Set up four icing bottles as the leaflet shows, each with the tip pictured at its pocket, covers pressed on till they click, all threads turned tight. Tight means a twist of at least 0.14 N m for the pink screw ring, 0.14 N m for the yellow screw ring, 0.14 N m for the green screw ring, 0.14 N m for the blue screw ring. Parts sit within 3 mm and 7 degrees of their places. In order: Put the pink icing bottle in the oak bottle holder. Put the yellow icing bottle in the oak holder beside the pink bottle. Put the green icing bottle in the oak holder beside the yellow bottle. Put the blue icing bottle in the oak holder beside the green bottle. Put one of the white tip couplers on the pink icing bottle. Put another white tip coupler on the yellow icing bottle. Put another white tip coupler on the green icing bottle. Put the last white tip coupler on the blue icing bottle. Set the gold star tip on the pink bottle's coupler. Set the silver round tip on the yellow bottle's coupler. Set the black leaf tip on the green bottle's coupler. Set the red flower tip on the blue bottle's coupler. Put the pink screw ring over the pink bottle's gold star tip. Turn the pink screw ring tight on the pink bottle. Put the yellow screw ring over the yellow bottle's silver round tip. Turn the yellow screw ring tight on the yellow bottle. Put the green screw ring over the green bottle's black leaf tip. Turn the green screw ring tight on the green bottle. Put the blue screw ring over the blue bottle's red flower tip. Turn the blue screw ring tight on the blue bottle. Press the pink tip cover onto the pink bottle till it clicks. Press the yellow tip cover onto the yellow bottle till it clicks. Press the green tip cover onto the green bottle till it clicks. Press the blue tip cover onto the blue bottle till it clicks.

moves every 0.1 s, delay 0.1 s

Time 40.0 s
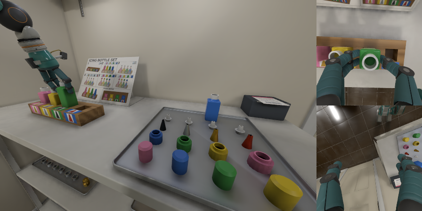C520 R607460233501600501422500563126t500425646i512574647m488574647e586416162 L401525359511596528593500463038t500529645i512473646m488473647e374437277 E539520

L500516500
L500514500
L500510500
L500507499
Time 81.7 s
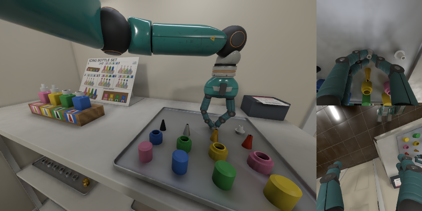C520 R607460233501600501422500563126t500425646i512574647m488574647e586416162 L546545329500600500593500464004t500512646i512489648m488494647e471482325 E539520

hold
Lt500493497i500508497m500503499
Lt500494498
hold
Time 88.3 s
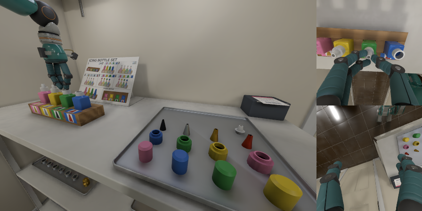C520 R607460233501600501422500563126t500425646i512574647m488574647e586416162 L402519358498600499593502464004t500513646i512488647m488496644e380440291 E539520

Lt500507500i500493500m500489502
L500499500t500504500i500495500m500489502
L503491499499500499500
L508480498499500498500t500499500i500501500m500496501
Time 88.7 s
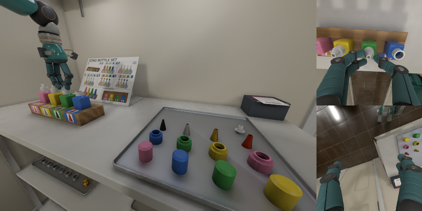C520 R607460233501600501422500563126t500425646i512574647m488574647e586416162 L402519358498600499593502464018t500519646i512482647m488486646e380440291 E539520

L522478495
L539484491
L550493489
L553501488
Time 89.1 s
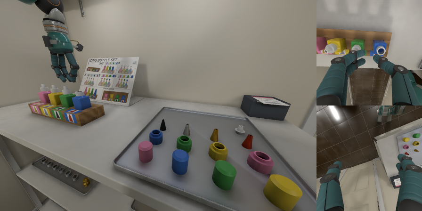C520 R607460233501600501422500563126t500425646i512574647m488574647e586416162 L414511356499600499593500464017t500518646i512483647m488484647e380439291 E539520

L553506488
L553508487
L554509488
L554510488
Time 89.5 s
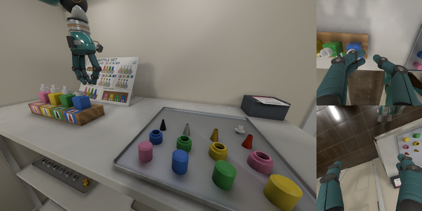C520 R607460233501600501422500563126t500425646i512574647m488574647e586416162 L438514350499600499593500464017t500518646i512483647m488484647e383443298 E539520

L553510488
L553510488e524520529
L553510488
L554509488
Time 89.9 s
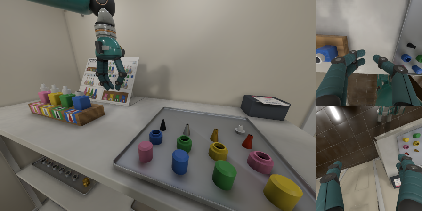C520 R607460233501600501422500563126t500425646i512574647m488574647e586416162 L461518345499600499593500464017t500518646i512483647m488484647e393453311 E539520

L554509488
L553509488
L553510488
L553510489501500499500
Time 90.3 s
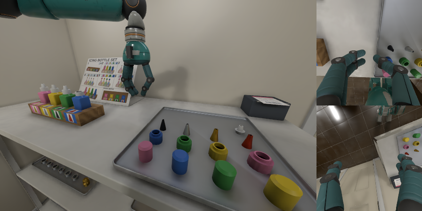C520 R607460233501600501422500563126t500425646i512574647m488574647e586416162 L485522339499600499593500464017t500518646i512483647m488484647e409462324 E539520

L553510488
L554509488e550511511
L554509488
L554509488
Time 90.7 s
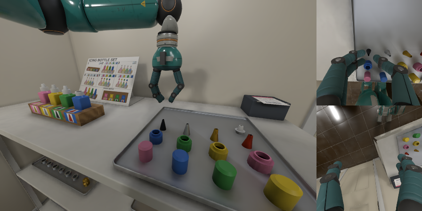C520 R607460233501600501422500563126t500425646i512574647m488574647e586416162 L508526334500600499593500464017t500518646i512483647m488484647e431469330 E539520

L553509488
L553510488
L553510488
L553509488
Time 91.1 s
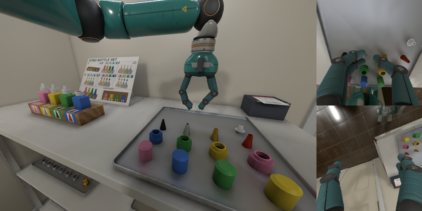C520 R607460233501600501422500563126t500425646i512574647m488574647e586416162 L532530329500600499593500464017t500518646i512483647m488484647e454473330 E539520

L553509488
L553509488
L546508489
L536506491
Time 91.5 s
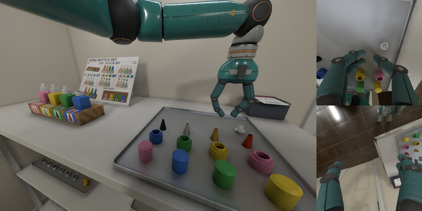C520 R607460233501600501422500563126t500425646i512574647m488574647e586416162 L555534324499600499593500464017t500518646i512483647m488484647e478476323 E539520

L524504495
L513503498
L507501499
L503501499
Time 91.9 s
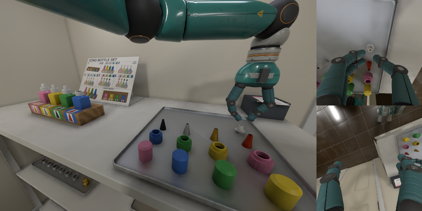C520 R607460233501600501422500563126t500425646i512574647m488574647e586416162 L564536322500600500593500464017t500518646i512483647m488484647e489476316 E539520

hold
L501501500
hold
hold
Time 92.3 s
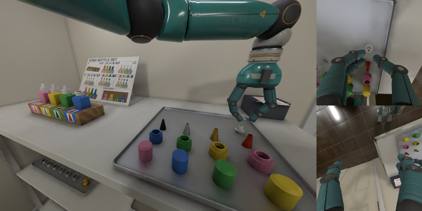C520 R607460233501600501422500563126t500425646i512574647m488574647e586416162 L565536322500600500593500464017t500518646i512483647m488484647e490477315 E539520

hold
L500509501
L500518501
L500521501
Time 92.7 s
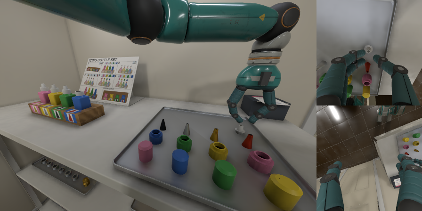C520 R607460233501600501422500563126t500425646i512574647m488574647e586416162 L565539322500600500593500464017t500518646i512483647m488484647e490477315 E539520

L501517501
L500511500
hold
L500500500
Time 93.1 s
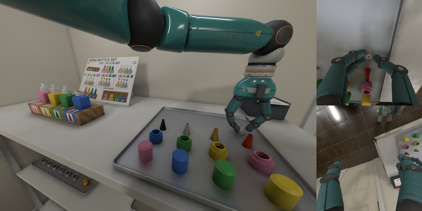C520 R607460233501600501422500563126t500425646i512574647m488574647e586416162 L565545322500600500593500464017t500518646i512483647m488484647e490481314 E539520

Lt500495500i500505500m500504500
Li500506500m500505500
Lt500494500i500506500m500505500
Lt500494500i500506500m500505500
Lt500494500i500507500m500505500
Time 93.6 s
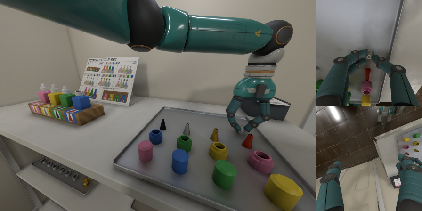C520 R607460233501600501422500563126t500425646i512574647m488574647e586416162 L565545322500600500593500464008t500513646i512488647m488487647e490481314 E539520

Lt500500499i500501499m500505500
Lt500501499m500505500
Lt500495498i500506497m500501499
Lt500491497i500508497m500502498
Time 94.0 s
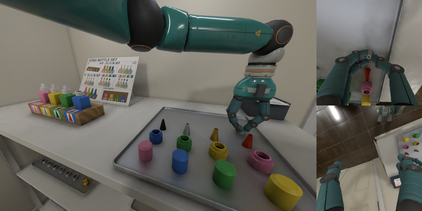C520 R607460233501600501422500563126t500425646i512574647m488574647e586416162 L565545322500600500593500464005t500513646i512488648m488493647e490481314 E539520

Lt500489497i500510498m500503498
Li500510497
Lt500492497
Lt500493497
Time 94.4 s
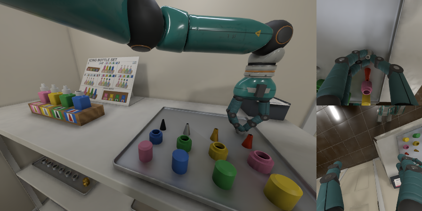C520 R607460233501600501422500563126t500425646i512574647m488574647e586416162 L565545322500600500593500464000t500509646i512488648m488496645e490481314 E539520

hold
hold
L497489500
L491478502
L478471505
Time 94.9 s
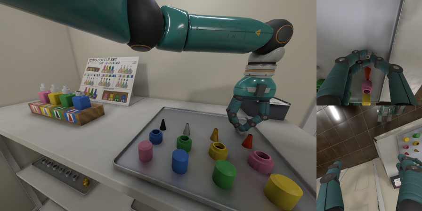C520 R607460233501600501422500563126t500425646i512574647m488574647e586416162 L564544322500600500593500464000t500509646i512488648m488496645e490480315 E539520

L463473507
L454478509
L450484511
L448488511
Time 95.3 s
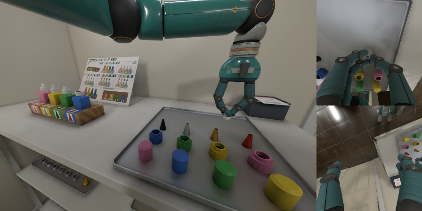C520 R607460233501600501422500563126t500425646i512574647m488574647e586416162 L550532325501600500593500464000t500509646i512488648m488496645e475475324 E539520

L447491511
L448492510
L448493510
L448493511
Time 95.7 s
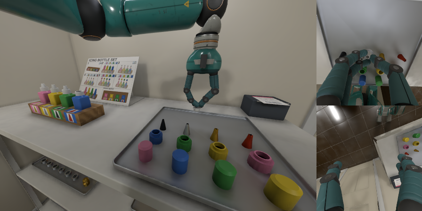C520 R607460233501600501422500563126t500425646i512574647m488574647e586416162 L528527329501600500593499464000t500509646i512488648m488496645e452472330 E539520

L448493511
L448493511
L448492510500500501500
L448492510
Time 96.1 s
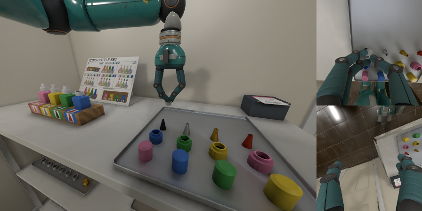C520 R607460233501600501422500563126t500425646i512574647m488574647e586416162 L505524334501600500593499464000t500509646i512488648m488496645e430468330 E539520

L448493510
L449493511
L449492511
L448492510i500512496
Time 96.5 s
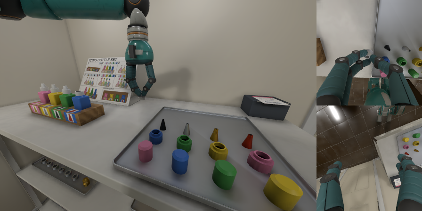C520 R607460233501600501422500563126t500425646i512574647m488574647e586416162 L482521339500600500593500464000t500509646i512488648m488496645e408462323 E539520

L448493510
L448493511
L449492511
L449492511
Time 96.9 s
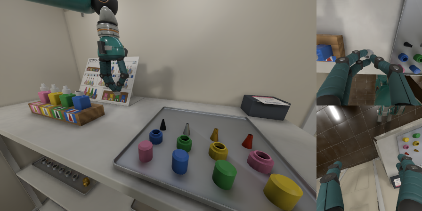C520 R607460233501600501422500563126t500425646i512574647m488574647e586416162 L459518343500600500593500464000t500509646i512488648m488496645e392452311 E539520

L448493510
L448493510
L451492511e486484473
L459494509e490490480
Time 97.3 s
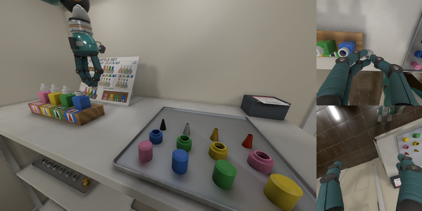C520 R607460233501600501422500563126t500425646i512574647m488574647e586416162 L436514348500600500593500464000t500509646i512488649m488496645e383442297 E539520

L468495506e493493485
L479498504
L488498503
L494499501
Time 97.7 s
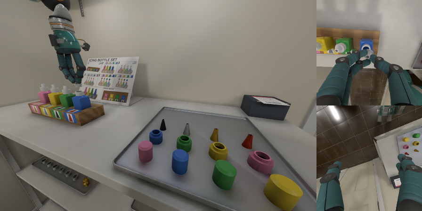C520 R607460233501600501422500563126t500425646i512574647m488574647e586416162 L422512351500600500593500464000t500509646i512488649m488496645e380439290 E539520

L497499501
L499500501501500500500t500494498i500512495
hold
hold
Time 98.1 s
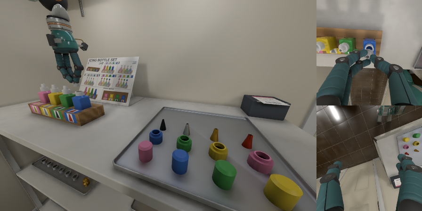C520 R607460233501600501422500563126t500425646i512574647m488574647e586416162 L420512351500600500593500464000t500509646i512488649m488496645e380438290 E539520

hold
L500500500
hold
hold
L503505500502500504500
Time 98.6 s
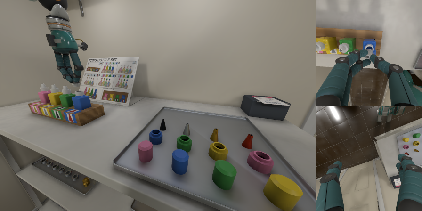C520 R607460233501600501422500563126t500425646i512574647m488574647e586416162 L420512351500600500593500464000t500509646i512489648m488496645e380438290 E539520

L505510500503500508500
L504510499502500506500
L501507500
L500504500
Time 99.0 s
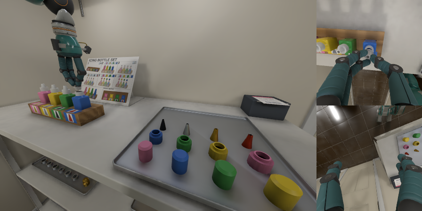C520 R607460233501600501422500563126t500425646i512574647m488574647e586416162 L421515351492600503593508464000t500509646i512489648m488496645e380439292 E539520

hold
hold
hold
L500503500
L499505500
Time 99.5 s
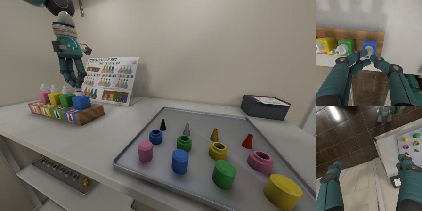C520 R607460233501600501422500563126t500425646i512574647m488574647e586416162 L421516351492600503593508464000t500509646i512489648m488496645e381439292 E539520

L499506500
L500506500
L501505500
L500503500
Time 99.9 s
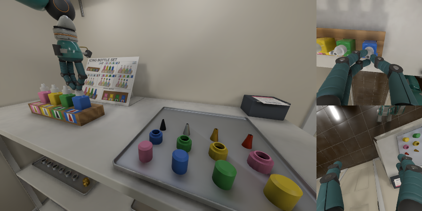C520 R607460233501600501422500563126t500425646i512574647m488574647e586416162 L421519351492600503593508464000t500509646i512489648m488496645e381440292 E539520

hold
L500501500
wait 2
Lt500495498i500509496
L500500500t500498499i500503499
Lt500501500i500499500m500499500
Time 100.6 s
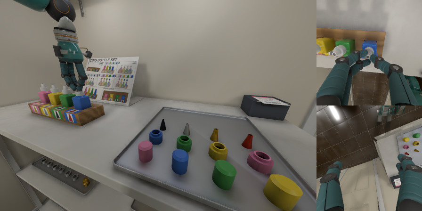C520 R607460233501600501422500563126t500425646i512574647m488574647e586416162 L421519351492600503593508464000t500510646i512489648m488496645e381440293 E539520

Lt500502500i500498500m500497500
Lt500504500i500497500m500496500
Lt500505500i500496500m500495501
Lt500509499i500493498m500490501
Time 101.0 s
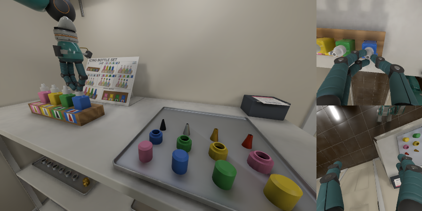C520 R607460233501600501422500563126t500425646i512574647m488574647e586416162 L421519351492600503593508464005t500512646i512486648m488494645e381440293 E539520

L500498500t500503499i500499498m500494501
L503489499499500496500t500506500i500495499m500489501
L509480497497500492500t500504500i500497500
L523481493497500494500
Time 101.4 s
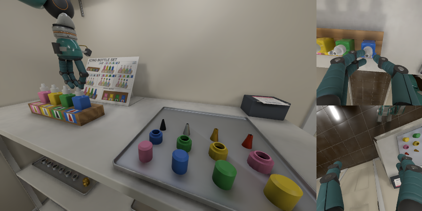C520 R607460233501600501422500563126t500425646i512574647m488574647e586416162 L422516351496600502593504464018t500519646i512481647m488485646e381439292 E539520

L538488488
L548497485
L551504485
L551509485m500499500
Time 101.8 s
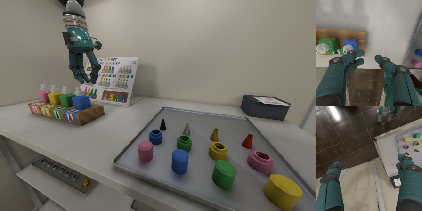C520 R607460233501600501422500563126t500425646i512574647m488574647e586416162 L439512346500600500593500464025t500522646i512479647m488480646e382442296 E539520

L550512485
L550513485
L550513485e528523532
L551512485
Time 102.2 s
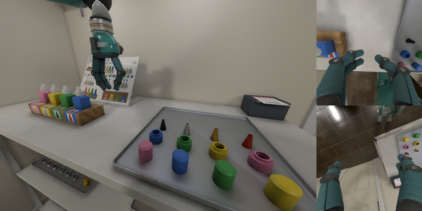C520 R607460233501600501422500563126t500425646i512574647m488574647e586416162 L461517339500600500593500464025t500522646i512479647m488480646e391451309 E539520

L551512485
L550513484
L550513485
L550512485
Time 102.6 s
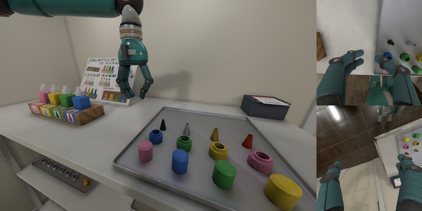C520 R607460233501600501422500563126t500425646i512574647m488574647e586416162 L484523332500600500593500464025t500522646i512479647m488479646e407462322 E539520

L550512485
L550512485
L550512485e551513508
L551512484
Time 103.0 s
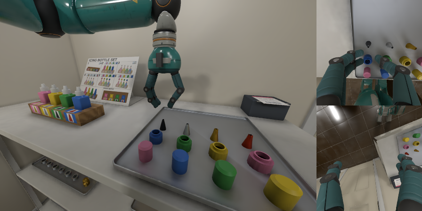C520 R607460233501600501422500563126t500425646i512574647m488574647e586416162 L506528326500600500593500464025t500522646i512479647m488479646e428471330 E539520

L551512485
L550513485
L548512485
L541510487
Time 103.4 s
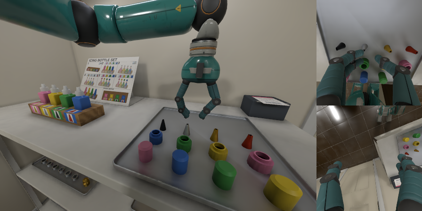C520 R607460233501600501422500563126t500425646i512574647m488574647e586416162 L528534319499600500593501464025t500522646i512479647m488479646e451476330 E539520

L532507490
L520505494
L511503497
L505501499
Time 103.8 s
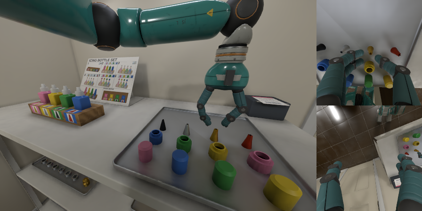C520 R607460233501600501422500563126t500425646i512574647m488574647e586416162 L540537315500600500593501464025t500522646i512479647m488479646e466479327 E539520

L503500499
hold
hold
hold
L500512500499500500500
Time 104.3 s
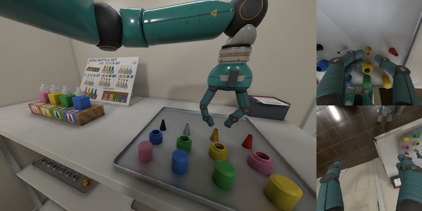C520 R607460233501600501422500563126t500425646i512574647m488574647e586416162 L541537315500600501593500464025t500522646i512479647m488479646e467479327 E539520

L501524500
L501528500
L501523500t500496500i500505500m500504500
L500513500t500495500i500506500
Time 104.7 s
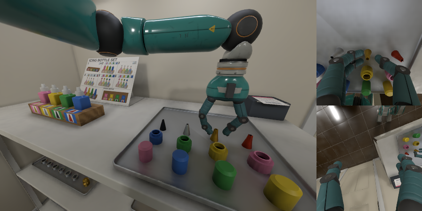C520 R607460233501600501422500563126t500425646i512574647m488574647e586416162 L541545315500600500593500464025t500522646i512479647m488479646e467483326 E539520

Lt500495500m500504500
L500500500t500495500i500506499m500504500
Lt500495500i500506499m500504500
Lt500495500i500506500m500504500
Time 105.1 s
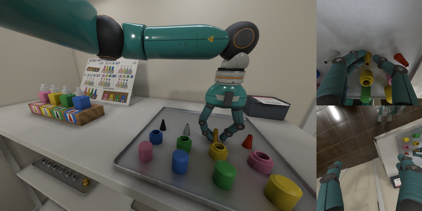C520 R607460233501600501422500563126t500425646i512574647m488574647e586416162 L541548315500600500593500464015t500516646i512485647m488484646e467485326 E539520

Lt500495500i500505500m500505500
Lt500498499i500501500m500501500
Lt500495497i500503498m500503498
L500499500t500492496i500505497m500505497
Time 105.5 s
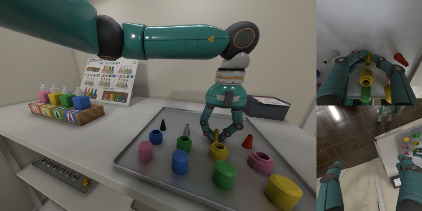C520 R607460233501600501422500563126t500425646i512574647m488574647e586416162 L541548315500600500593500464009t500514646i512489647m488486647e467485326 E539520

L500489500t500491496i500506497m500506497
L498476500m500506498
L490466503
L480463507
